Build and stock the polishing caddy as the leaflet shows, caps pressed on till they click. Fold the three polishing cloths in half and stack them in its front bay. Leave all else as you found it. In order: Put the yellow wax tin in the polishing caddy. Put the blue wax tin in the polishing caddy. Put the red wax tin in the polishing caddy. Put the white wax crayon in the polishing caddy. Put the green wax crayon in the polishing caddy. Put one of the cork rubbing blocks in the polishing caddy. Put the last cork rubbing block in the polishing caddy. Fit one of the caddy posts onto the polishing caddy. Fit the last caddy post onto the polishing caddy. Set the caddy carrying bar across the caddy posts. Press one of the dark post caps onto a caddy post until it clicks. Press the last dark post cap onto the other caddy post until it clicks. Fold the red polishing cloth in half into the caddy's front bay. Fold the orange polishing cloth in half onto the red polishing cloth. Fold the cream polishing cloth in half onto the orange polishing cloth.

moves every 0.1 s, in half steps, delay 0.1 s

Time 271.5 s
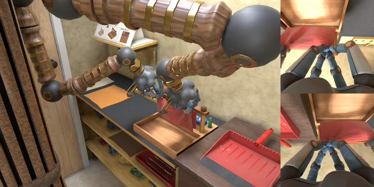C527 R546634473538582543497454589001t500492679i510501679m500513680r489504678e547527356 L516634509551581530414547520009t500523674i510508679m506495680r497504681e386620502

R496514502 L496516504
R496518502 L496520504
R499520501 L494522503
R499522501 L496522504
R499522504e500518511 L497522506
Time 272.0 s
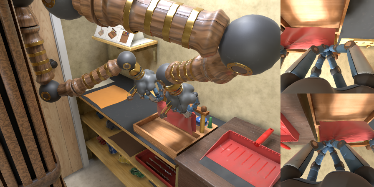C527 R546639473539582543497454589001t500492679i510501679m500513680r489504678e546531356 L516639510551581530414547520009t500523674i510508679m506495680r497504681e384620502

R503520506e503512514 L500520508
R506518508 L505518510
R507514510 L508514512
R509510511 L508510512
R509506508 L506506511
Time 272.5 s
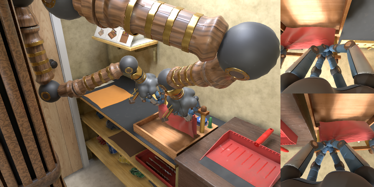C527 R548644475539582543497454589001t500492679i510501679m500513680r489504678e547535358 L518644512551581530414547520009t500523674i510508678m506495680r497504681e383620502

R504504507 L503504508
R503502506 L502502507
R502500504
L497500506
hold
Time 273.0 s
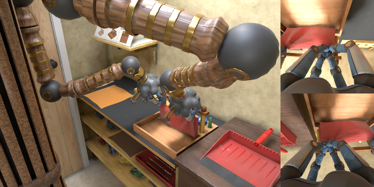C527 R549645476538582543497454589001t500492679i510501679m500513680r489504678e547536360 L519645513551581530414547520009t500523674i510508678m506495680r497504681e384620502

hold
L496498502
hold
hold
hold
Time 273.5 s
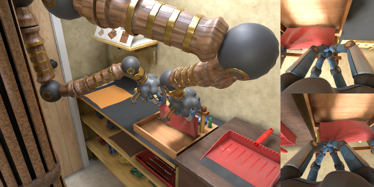C527 R549645477538582543497454589001t500492679i510501679m500513680r489504678e547536360 L519646513551581530414547520009t500523674i510508678m506495680r497504681e384620503

hold
hold
hold
R499502499 L494502500
R494506497 L493506499
R491510495497500500500 L490510496499500501500
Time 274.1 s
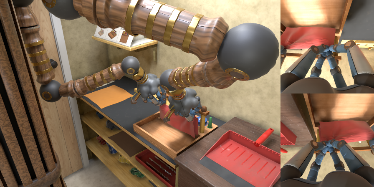C527 R549646476538582543497454589001t500492679i510501679m500513680r489504678e547536360 L519646513551581530414547520009t500523674i510508678m506495680r497504681e384620502

R490514493 L487512496497500503500
R487516491497500503500 L486516495497500503500
R484518488496500504500 L483520492497500506500
R483518486495500506500 L481520488497500506500
R481518488495502506500 L480518489495498506500
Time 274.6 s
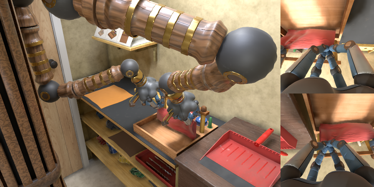C527 R547650474537583541498457590001t500492679i510501679m500513680r489504678e547538360 L517650511549583528413545519009t500523674i510508679m506495680r497504681e382620502

R484518488495502506500 L480518489495498506500
R483518486495500506500 L481518491496500507500
R483516486493500507500e510490512 L480518489495500509500
R483516486493500507500e512488517 L481518488493500507500
R484518488493500507500 L481518488493500507500
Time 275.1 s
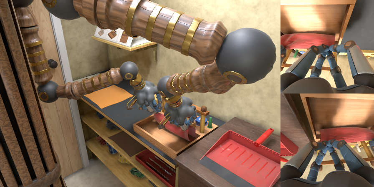C527 R542655471532587537501461592001t500492679i510501679m500513680r489504678e547538362 L512655507544587524410540517009t500523674i510508678m506495680r497504681e381621502

R484518488493500507500 L481518491495500509500
R483518486493500507500 L481518491495500509500
R483516486495500506500 L481518491495500506500
R483518486493500507500 L481518491493500507500
R483518486493500507500 L483518489495500509500
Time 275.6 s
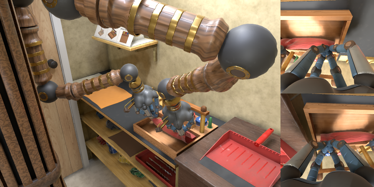C527 R538661467526591532503466594001t500492679i510501679m500513680r489504678e549537364 L508661504538591519408535515009t500523674i510508679m506495680r497504681e380620502

R484518488493500507500 L483518489495500509500
R484518488493500507500 L481518491493500507500
R484518488493500507500 L481518491493500507500
R483518486493500507500e499508501 L481518491495500509500
R484516488493500507500e493516493 L483516489496500507500
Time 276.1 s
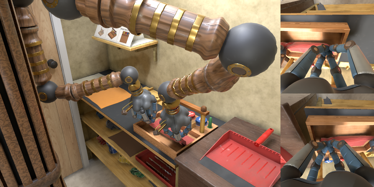C527 R534666464519594527505472596001t500492679i510501679m500513680r489504678e550537367 L504666500531594514405530513009t500523674i510508679m506495680r497504681e380620501

R485512489495500506500e493516493 L484514491495500506500
R488510492496500504500 L487512493496500504500
R491508495497500503500 L489508498497500506500
R493506496497500503500 L490506496
R494502497 L493502499499500501500
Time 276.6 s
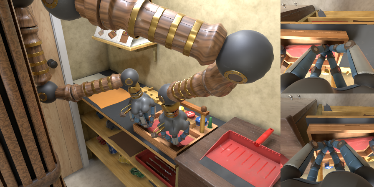C527 R531670461514596523506476597001t500492679i510501679m500513680r489504678e549540366 L500670498526596510404525512009t500523674i510508679m506495680r497504681e380621501

R497500497 L494500500
hold
hold
hold
R496500499499500501500 L496500502500500503500
